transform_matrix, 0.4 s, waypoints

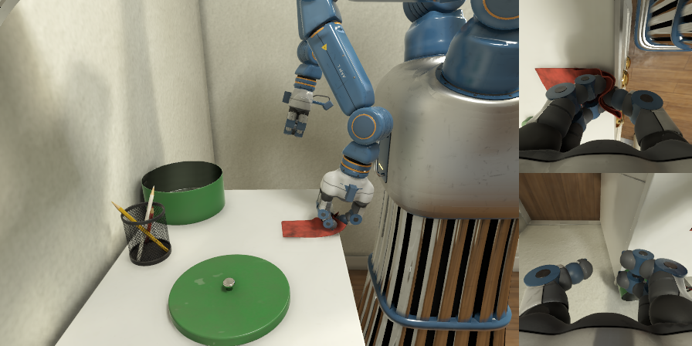R 379 -150 135, 26 17 -95, -2 98 17, 30, tips 0 -27 108, 15 26 110, -16 26 110. L 292 149 20, 27 0 -96, -96 0 -27, 0, tips 0 9 110, 15 -9 112, -16 -8 112. Camera 386 840 424, 9 -92 -39, -100 -8 -4
right matrix: -0.966 -0.021 0.259 0.379 0.025 0.985 0.172 -0.150 -0.259 0.172 -0.950 0.135; gripper: 0.030; thumb: 0.000 -0.027 0.108; index: 0.015 0.026 0.110; middle: -0.016 0.026 0.110
left matrix: 0.000 -0.962 0.271 0.292 -1.000 0.000 0.000 0.149 0.000 -0.271 -0.962 0.020; gripper: 0.000; thumb: 0.000 0.009 0.110; index: 0.015 -0.009 0.112; middle: -0.016 -0.008 0.112

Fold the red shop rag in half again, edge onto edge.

right thumb: 0.000 -0.026 0.108; middle: -0.016 0.025 0.110
left matrix: 0.009 -0.976 0.217 0.296 -1.000 -0.009 0.000 0.148 0.002 -0.217 -0.976 0.028; thumb: 0.000 0.002 0.104; index: 0.016 -0.003 0.108; middle: -0.015 -0.002 0.108
